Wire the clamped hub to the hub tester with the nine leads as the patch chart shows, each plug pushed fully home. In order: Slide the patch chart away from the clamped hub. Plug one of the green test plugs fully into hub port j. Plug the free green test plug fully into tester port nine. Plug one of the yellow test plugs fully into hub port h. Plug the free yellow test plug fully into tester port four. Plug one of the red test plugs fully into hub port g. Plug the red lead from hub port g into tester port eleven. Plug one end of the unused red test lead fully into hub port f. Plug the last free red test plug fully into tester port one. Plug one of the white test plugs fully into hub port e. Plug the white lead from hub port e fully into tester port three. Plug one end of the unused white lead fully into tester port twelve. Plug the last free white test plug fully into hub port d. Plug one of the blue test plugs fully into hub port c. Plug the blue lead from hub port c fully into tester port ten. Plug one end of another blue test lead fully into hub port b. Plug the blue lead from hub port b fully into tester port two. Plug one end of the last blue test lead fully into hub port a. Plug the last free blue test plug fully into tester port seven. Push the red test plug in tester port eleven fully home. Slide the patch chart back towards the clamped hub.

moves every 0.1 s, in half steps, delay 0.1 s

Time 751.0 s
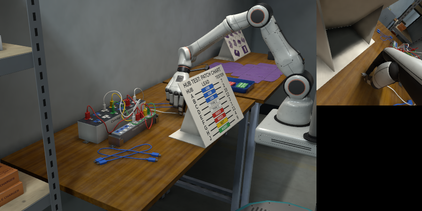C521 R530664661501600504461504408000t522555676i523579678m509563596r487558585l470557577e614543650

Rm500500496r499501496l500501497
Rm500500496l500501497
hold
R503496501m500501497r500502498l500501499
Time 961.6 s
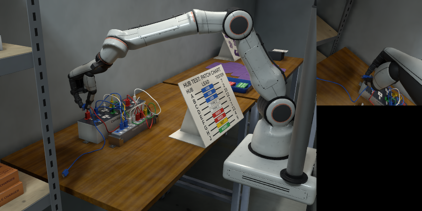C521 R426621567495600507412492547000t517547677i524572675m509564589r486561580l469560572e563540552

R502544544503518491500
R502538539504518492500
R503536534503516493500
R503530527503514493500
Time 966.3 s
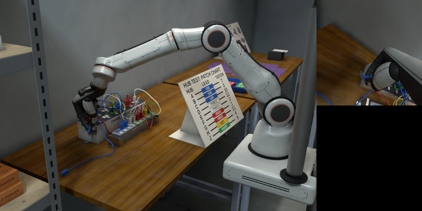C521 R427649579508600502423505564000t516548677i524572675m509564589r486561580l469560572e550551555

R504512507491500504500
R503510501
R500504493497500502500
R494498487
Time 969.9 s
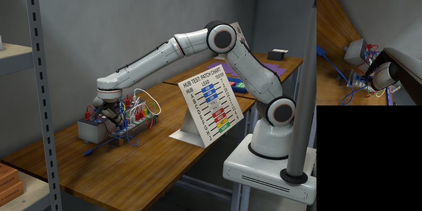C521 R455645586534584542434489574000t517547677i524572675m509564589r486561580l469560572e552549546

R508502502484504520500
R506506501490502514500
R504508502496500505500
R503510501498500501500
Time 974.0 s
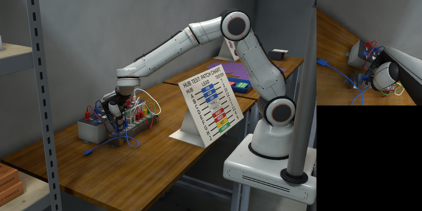C521 R455650586511598517439493579000t515550676i524572675m509564589r486561580l469559572e564540552

R506520501
R506524501
R507526500502500499500
hold
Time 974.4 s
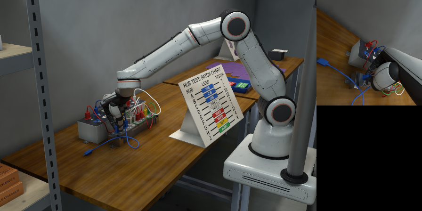C521 R455651585511598518439492579000t514550676i524572675m509564589r486561580l469559572e563541552

hold
R506512501t511537486i505473487
R506506501t510532489i504478490
R506500501t509528491i503481492
R504496502t509526492i502483493
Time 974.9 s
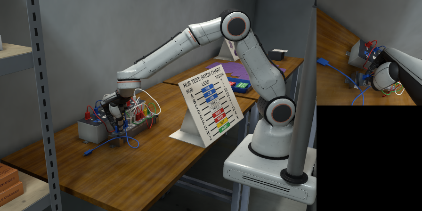C521 R455651585511598518439493579000t515551676i525573676m509564589r486561580l469559572e564540552

R504496502t508524492i502484493
Rt508523493i502485494
Rt508522493i502486495
Rt508521493i502487495
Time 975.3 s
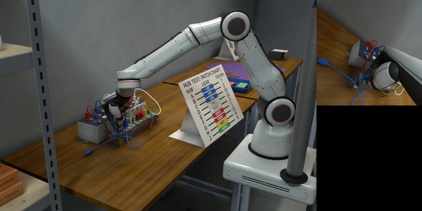C521 R455651585511598518439493579000t515550676i524574676m509564589r486561580l469559572e564540552

Rt506516495i502490496
R503496501t502505499i501496499
Rt500499500i500501500
Rt500499500
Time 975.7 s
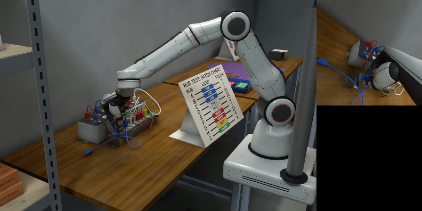C521 R455651585511598518439492579000t515549677i524575677m509564589r486561580l469559572e564540552

Rt500499500i499502500
Rt500498500i499502500
Rt501495500i499507500m500499502r500499502l500499502
Rt503494500i498513501m500500503r500500505l500499504
Rt505497500m500498510r500497508l500498504
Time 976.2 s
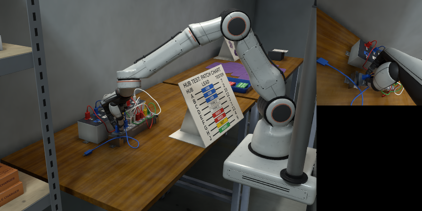C521 R455651585511598518439492579006t516544677i523580677m509563590r486560581l469559574e564540552

Rm500499506r500499505l501498508
Rt503501500m500499510l501498506
Rm500500508r500500503l500500504
Rm499501510l500500503
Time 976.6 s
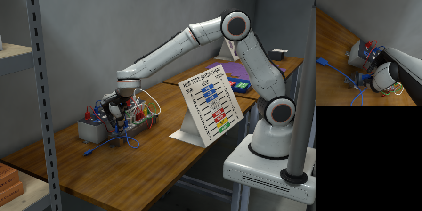C521 R455650585511598518439492579011t520543677i522590678m509561600r486559588l469556581e564540552

Rr500500503l501500502
Rm499501505r500500503
R503496501l501499501
R503494501m500500501r500499502
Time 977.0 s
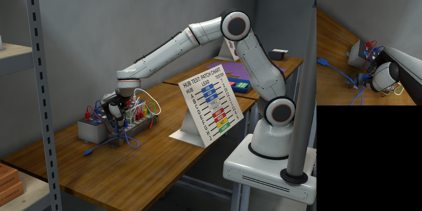C521 R455650585511598518439492579012t521543677i522590678m508562608r486559592l470556584e564540552

R499486498
R498478497m500500499r500499501
R494470494m500500498
R493462493m500500498
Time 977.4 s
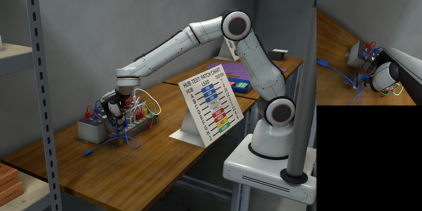C521 R455647585511598518439492579011t521543677i522590678m509562608r486558593l470555585e565540551

R493446493m500500498
R493430493
R494418494
R494414494
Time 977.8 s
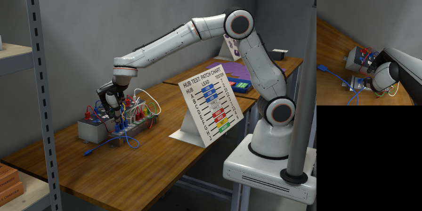C521 R452635583511598518439492579011t521543677i522589678m509562606r486557593l470555585e568538551

R497422495
R498436497i500501500
R500464500
Rm499499500
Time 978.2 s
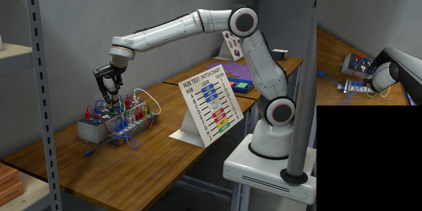C521 R451619582511598518439492579011t521543677i522589678m509562606r486557593l470555585e570537551

R503500501
hold
R502500499i501501501
R491514489497504499500
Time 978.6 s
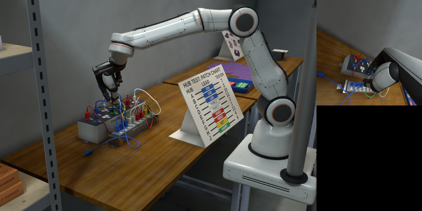C521 R451619582511598518439492579011t521543677i522589678m508562606r486557593l470555585e569537551

R476532475494506499500m499500499
R461552459493508497500
R450566449489512495500
R446572447488514496500m499500500
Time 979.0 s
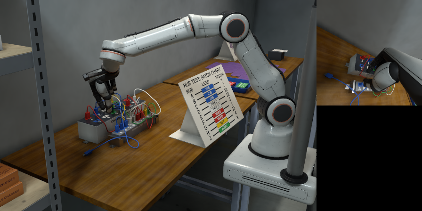C521 R443630573515598512445499583011t521543677i523589679m507562606r486557593l470555585e557545548

R451570451489512498500
R463566462492508498500i501500500
R477560477494504499500
R491546489497502502500
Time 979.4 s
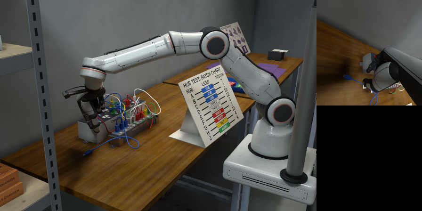C521 R434645565519598505451505587011t521543677i524589679m507562606r486557593l470555585e544557545

R501530497i501501500
R503512501m499500500
R503502501
hold
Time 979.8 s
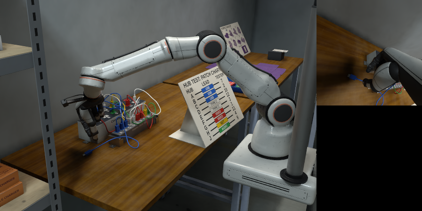C521 R433650564517598504451505587011t521543677i526589678m506562606r486557593l470555585e543558545

hold
R507508503496504508500
R511518502491510515500i501500500
R514522503490512521500m499500500
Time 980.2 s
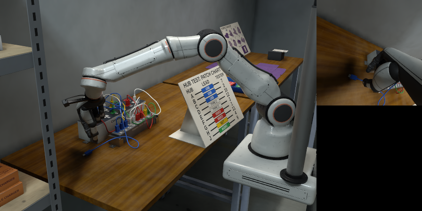C521 R434652564512599500454505588011t521543677i526589678m506562606r486557593l470555585e545556546

R511520502490510521500
R508512502
R506502501498502504500
hold
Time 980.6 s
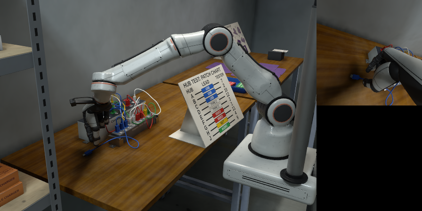C521 R435655564502600495457505590011t521543677i527589678m505562606r486557593l470555585e549552547

hold
R492508496503502501500i500501500m499499500
R482520490504504502500
R477526487507506503500i501501500
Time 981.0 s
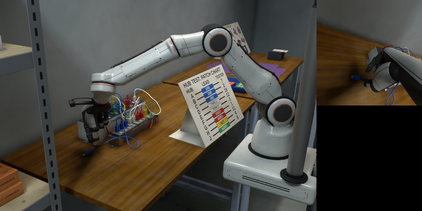C521 R432657563502600497459504591011t521543677i527589678m505562606r486557593l470555585e546555546

R480522487507506503500m499500499
R488518493
R497514499
Rm499500500
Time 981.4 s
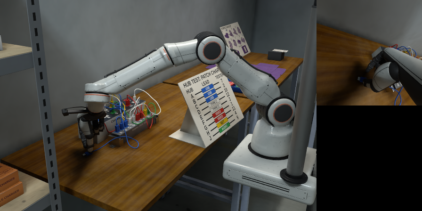C521 R429662561501600500461501592011t520543677i528589678m504562606r486557593l470555585e542559544

R503502501t501500500i501501500
Rm499500500
Rm499500500
R506502501t502500500m499500500
R506502498m499500500
R507502496i501500500m498500500
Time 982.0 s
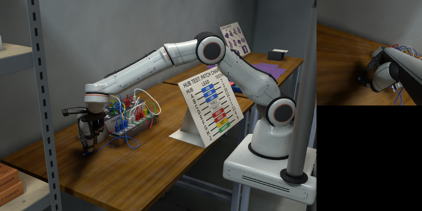C521 R429662561500600499461501592011t521544677i530589678m503562606r486557593l470555585e542559544

R508502495
R510504493
R509504492
R507504493t501498501
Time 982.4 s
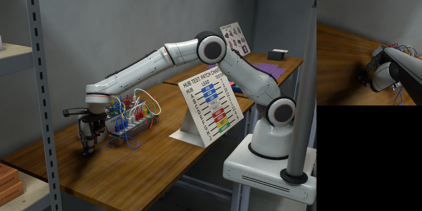C521 R430662560500600499461501592010t522545676i531589678m502562606r486558594l470555585e543558544

R507504496
Rt501497501
hold
hold
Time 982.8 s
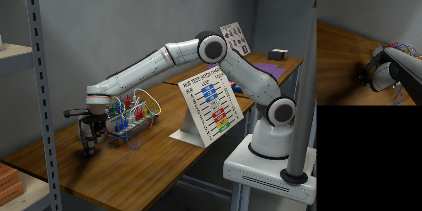C521 R431663559500600499461501592012t521543677i531589678m502562606r486558594l470555585e543558543

Rr499500500
R503500501t501500500i498500500
Ri505496500m501500500
Ri504496500m502500500
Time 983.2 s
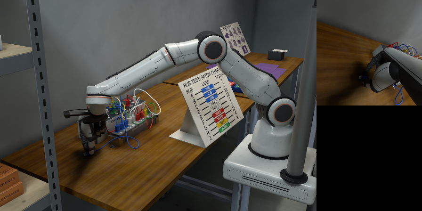C521 R431663559501600499461501592013t521542677i531589678m502562606r485557594l470555585e543558543

Ri502496500m503500500r501500500
Ri500495499m503500500
Ri500495499
Ri499494499m502500500
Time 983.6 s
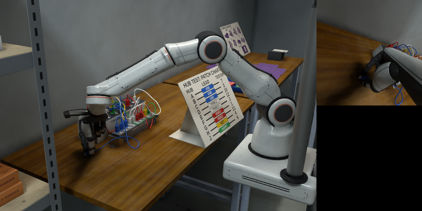C521 R431663559501600499461501592010t521541677i534583678m505562606r486557594l470555585e543558543

Ri499495499
Ri499494499
Ri499494498m501500500
Ri498494498
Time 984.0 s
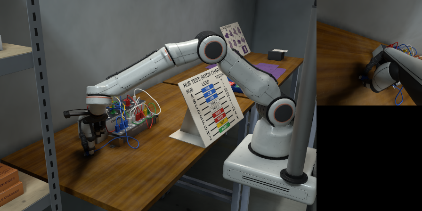C521 R431663559501600499461501592006t521542677i533576677m507562606r486558594l470555585e543558543

Ri499495498
Ri499497499m501500500
Ri499499500
Ri499499499
